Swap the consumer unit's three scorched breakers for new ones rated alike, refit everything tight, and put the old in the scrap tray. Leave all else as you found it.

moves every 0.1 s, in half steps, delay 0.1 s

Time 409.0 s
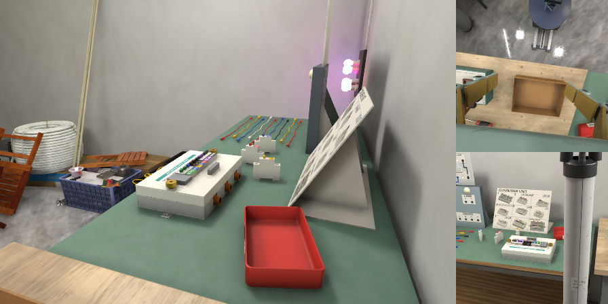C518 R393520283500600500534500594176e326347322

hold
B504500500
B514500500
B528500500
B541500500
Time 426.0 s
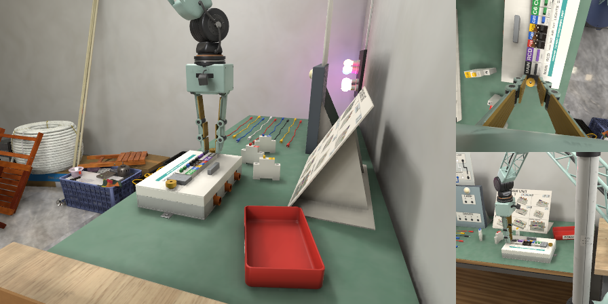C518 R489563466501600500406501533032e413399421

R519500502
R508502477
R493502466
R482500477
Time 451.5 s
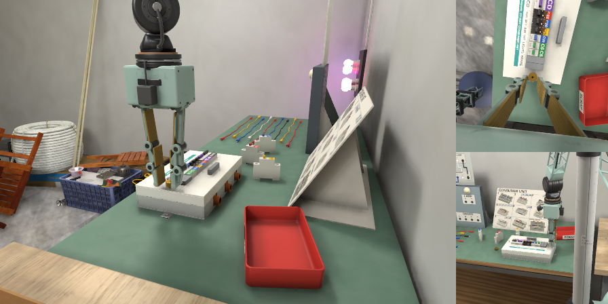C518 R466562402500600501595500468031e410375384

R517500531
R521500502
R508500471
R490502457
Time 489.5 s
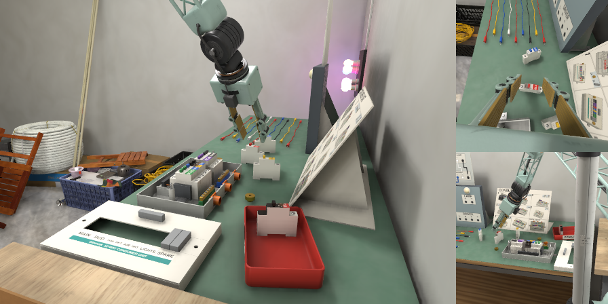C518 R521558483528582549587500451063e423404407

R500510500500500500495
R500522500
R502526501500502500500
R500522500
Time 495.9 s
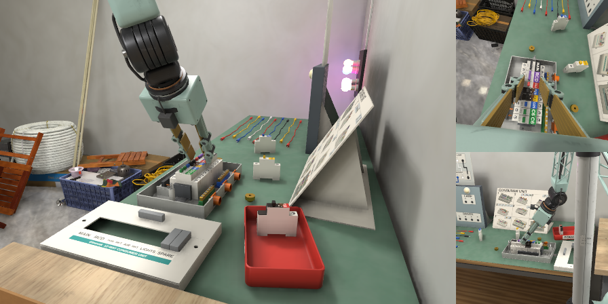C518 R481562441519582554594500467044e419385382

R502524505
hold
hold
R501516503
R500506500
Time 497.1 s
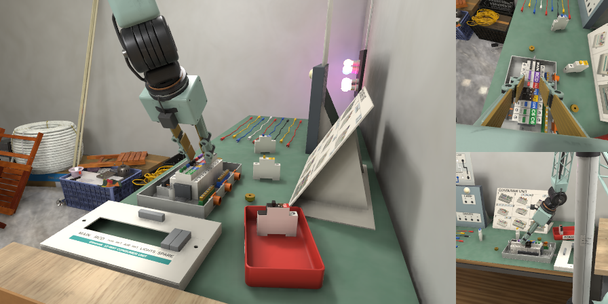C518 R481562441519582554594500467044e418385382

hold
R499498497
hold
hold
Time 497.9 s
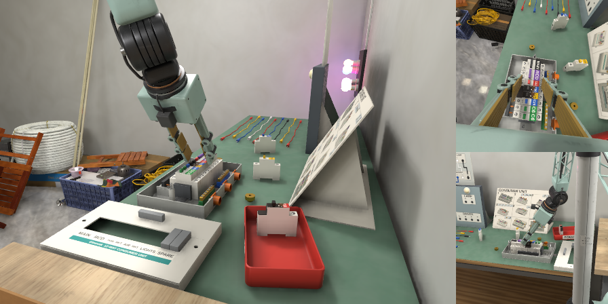C518 R480561439519582553594500467058e418384382

R496506485
R498504495500500500500
hold
hold
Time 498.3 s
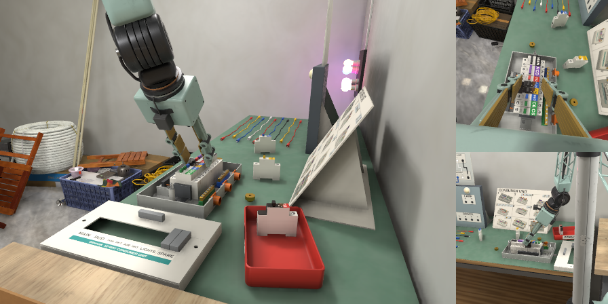C518 R479562436519582553594500466058e418384380

R498500499500500500460
R500500500500500500460
R500500500500500500460
R500500500500500500460
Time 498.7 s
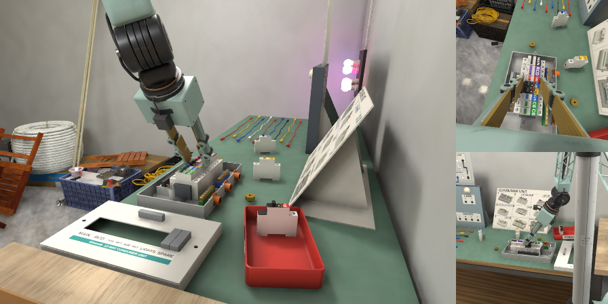C518 R479562436519582553594500466044e418384380

R500500500500500500490
R500500500500500500490
R500500500500500500490
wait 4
R500492500
R500482500
R500466500
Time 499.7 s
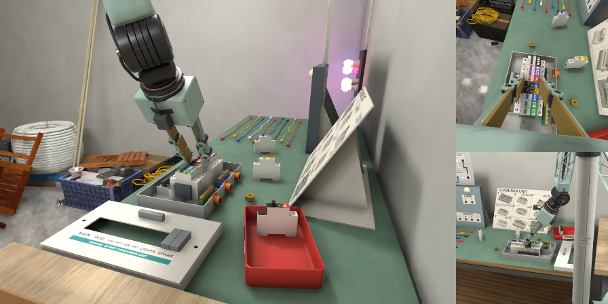C518 R479562436519582553594500466044e418384380

R498458499
R500440500
R501418498
R505412489
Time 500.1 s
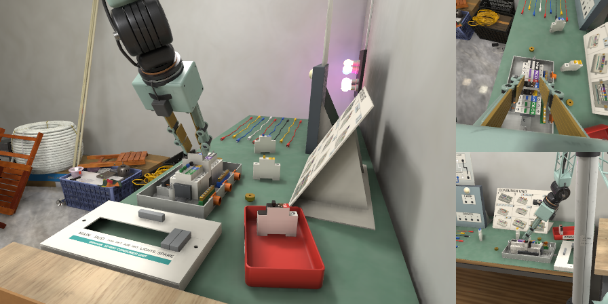C518 R479553436520582553594500466044e412377378

R517426477500496500500
R535454450502492501500
R550482426502490501500
R559500414502490501500
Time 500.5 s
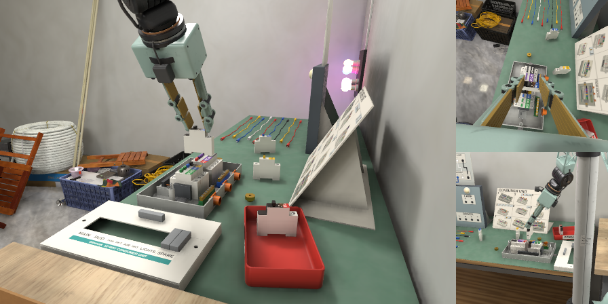C518 R483537431518583553595499469044e405368372

R560502412503490499500
R560502412501490498500
R560500412499490497500
R559502414498490499500
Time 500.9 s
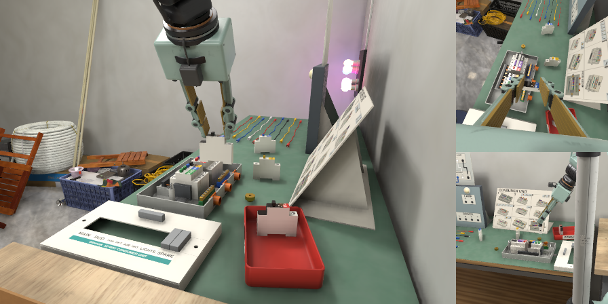C518 R496537411512582556597501477044e413374358

R559502414499490497500
R559502414499490497500
R559502414499492497500
R557502414499492497500
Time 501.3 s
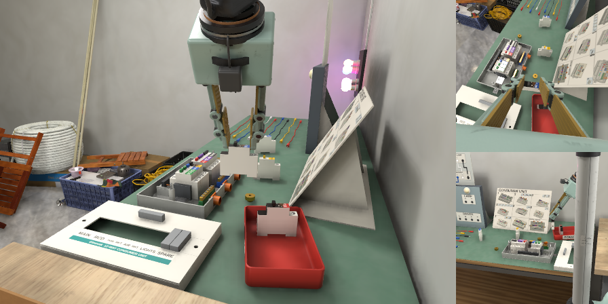C518 R509537392507583556599501487044e421382346

R558502416501492498500
R555508419501492498500
R549516427499492497500
R532522455500496496500
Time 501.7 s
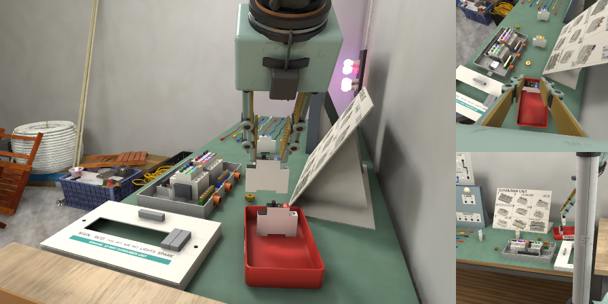C518 R521538373502583556600501494044e428393335

R514526482
R501518498499502497500
hold
R499498502
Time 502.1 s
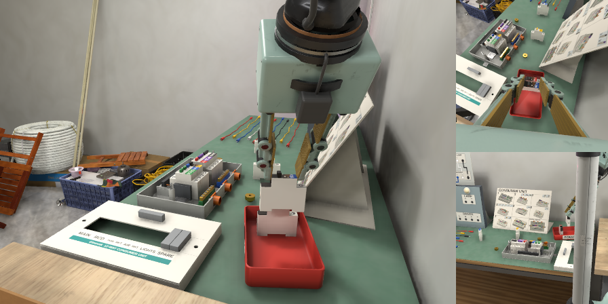C518 R526543366502582557600500496044e432400331

hold
hold
hold
R500512500
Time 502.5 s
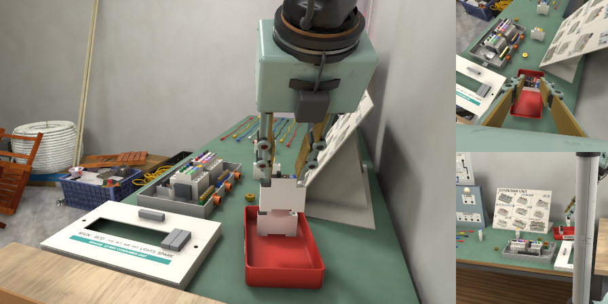C518 R526543367502583556600500496044e432399331

R500530500
R502556501
R500574500
R500572500
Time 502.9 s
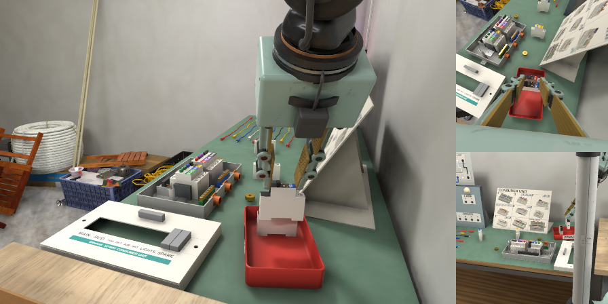C518 R526549367502583556600500496044e435403331

R500554500
R500532500
R500520500
R498510499
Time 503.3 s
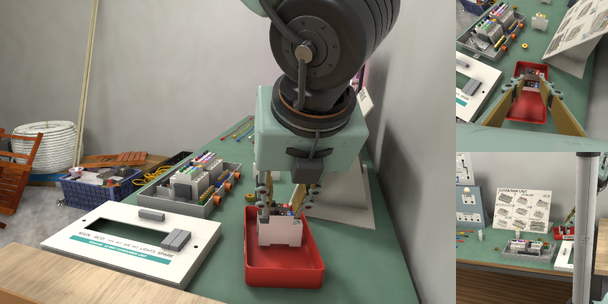C518 R526562367502582557600500496044e439411330

hold
hold
hold
R500500500500498500516
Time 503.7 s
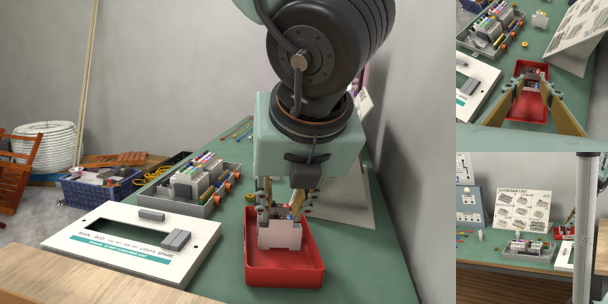C518 R526563367502583556600500496044e439411330

hold
hold
hold
hold
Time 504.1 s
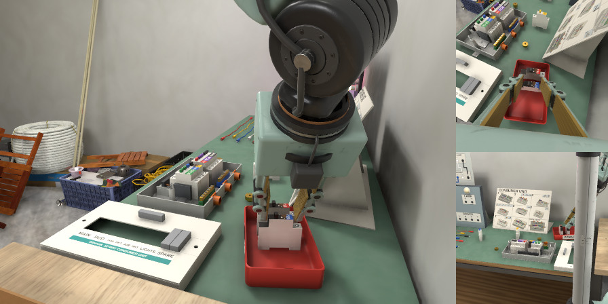C518 R526563367502583556600500497058e439412330

hold
R500498500
R500486500
R500472504
R502466525500500500503
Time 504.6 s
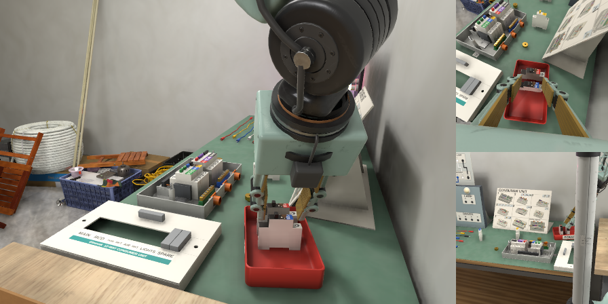C518 R526562367502582557600500497060e439411330

R505472550
R507484579500498500500
R506494596
R509502606500496500500
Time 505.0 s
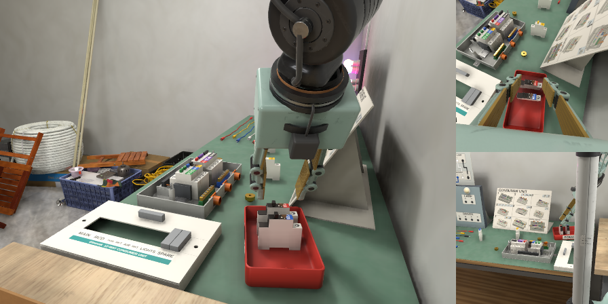C518 R526556377502582557600500497063e437407337

R509500606
R509500604500498500500
R507500605501498498500
R509500606503498499500
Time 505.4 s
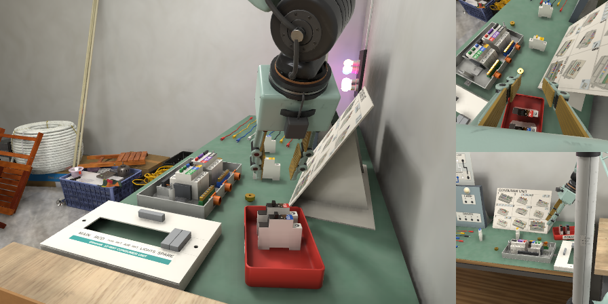C518 R528556401500583556600501500063e439409352

R507498605503498499500
R509500606
R509500606503498499500
R509502606
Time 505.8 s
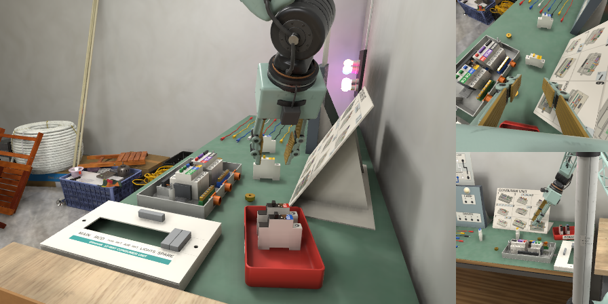C518 R530556424499583556600501502063e439412366

R508500603501498498500
R507498605502498496500
R509500606503498497500
R509500606
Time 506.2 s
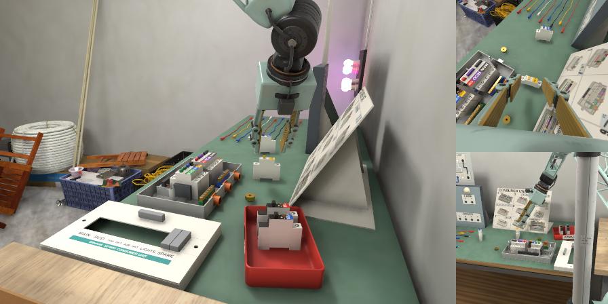C518 R531556448497583555600501504063e440417380

R509500606503500499500
R509500606503498499500
R510500607503498497500
R509502606503498497500
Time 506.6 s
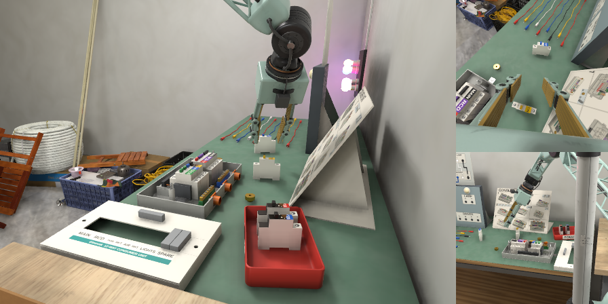C518 R533556471496583555600501506063e440425394

R509500606
R509502606503500497500
R509500606503498497500
R510500602
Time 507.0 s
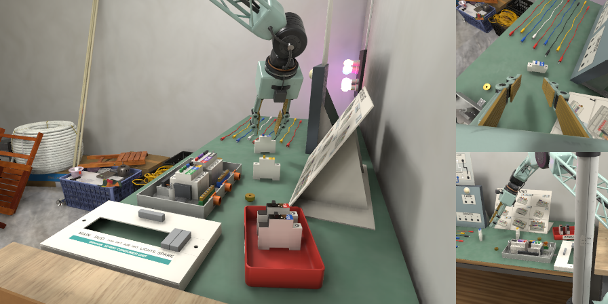C518 R535556495495583555600501508063e439437407

R508502593
R506508561505500498500
R504514530
R505512509
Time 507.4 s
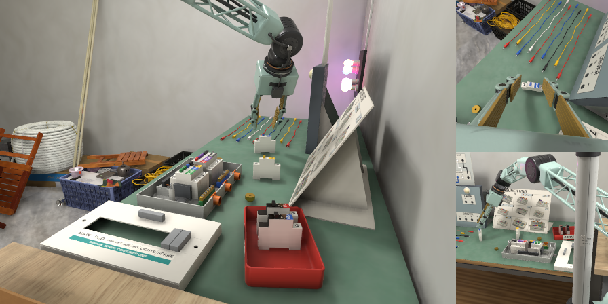C518 R535557514494584555600501510063e439452418

R503504503
hold
hold
hold
